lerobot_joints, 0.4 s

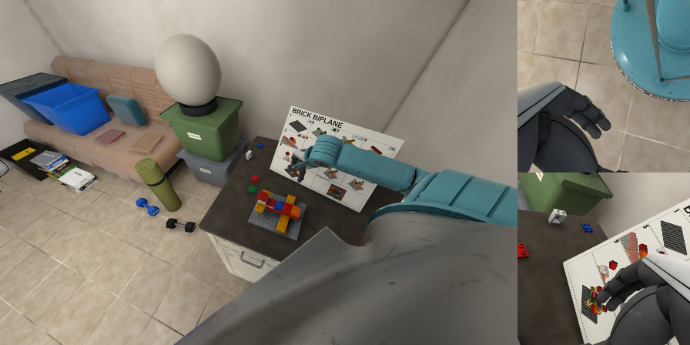R joints -15 60 2 129 24 -78 63, 361 -410 1045, 0 0 -100, 88 -48 0, 52, tips 15 13 124, 21 80 125, 4 80 125. L joints -17 5 -4 28 0 -16 5, -76 279 593, -69 6 -73, -73 -3 68, 52, tips 15 -13 124, 21 -80 125, 4 -80 125. Torso joints 480. Base. Head -35 49. Camera 87 -46 1534, 55 -37 -75, -57 -82 0
{"right_j1.pos": -14.8, "right_j2.pos": 59.6, "right_j3.pos": 1.6, "right_j4.pos": 129.1, "right_j5.pos": 24.4, "right_j6.pos": -78.1, "right_j7.pos": 62.8, "right_grip.pos": 54, "right_thumb_x.pos": 15.0, "right_thumb_y.pos": 13.1, "right_thumb_z.pos": 124.0, "right_index_x.pos": 20.8, "right_index_y.pos": 80.0, "right_index_z.pos": 125.1, "right_middle_x.pos": 4.4, "right_middle_y.pos": 80.5, "right_middle_z.pos": 124.7, "left_j1.pos": -16.6, "left_j2.pos": 5.0, "left_j3.pos": -4.5, "left_j4.pos": 28.1, "left_j5.pos": 0.0, "left_j6.pos": -16.2, "left_j7.pos": 4.6, "left_grip.pos": 54, "left_thumb_x.pos": 15.4, "left_thumb_y.pos": -13.4, "left_thumb_z.pos": 124.0, "left_index_x.pos": 21.1, "left_index_y.pos": -80.0, "left_index_z.pos": 125.1, "left_middle_x.pos": 4.2, "left_middle_y.pos": -80.5, "left_middle_z.pos": 124.8, "t1.pos": 479.7, "forward.pos": 0.0, "left.pos": 0.0, "turn_left.pos": 0.0, "pan.pos": -34.5, "tilt.pos": 48.6}

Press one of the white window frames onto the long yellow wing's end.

{"right_j1.pos": -14.9, "right_j2.pos": 59.6, "right_j3.pos": 1.6, "right_j4.pos": 129.0, "right_j5.pos": 24.4, "right_j6.pos": -78.1, "right_j7.pos": 62.8, "right_grip.pos": 54, "right_thumb_x.pos": 15.1, "right_thumb_y.pos": 12.3, "right_thumb_z.pos": 123.9, "right_index_x.pos": 20.8, "right_index_y.pos": 80.2, "right_index_z.pos": 125.1, "right_middle_x.pos": 4.4, "right_middle_y.pos": 80.5, "right_middle_z.pos": 124.7, "left_j1.pos": -16.6, "left_j2.pos": 5.0, "left_j3.pos": -4.4, "left_j4.pos": 28.3, "left_j5.pos": -0.2, "left_j6.pos": -16.3, "left_j7.pos": 4.7, "left_grip.pos": 54, "left_thumb_x.pos": 14.8, "left_thumb_y.pos": -13.2, "left_thumb_z.pos": 123.7, "left_index_x.pos": 21.1, "left_index_y.pos": -80.2, "left_index_z.pos": 125.1, "left_middle_x.pos": 4.3, "left_middle_y.pos": -80.6, "left_middle_z.pos": 124.8, "t1.pos": 479.7, "forward.pos": 58.4, "left.pos": 37.1, "turn_left.pos": -11.4, "pan.pos": -34.5, "tilt.pos": 48.6}
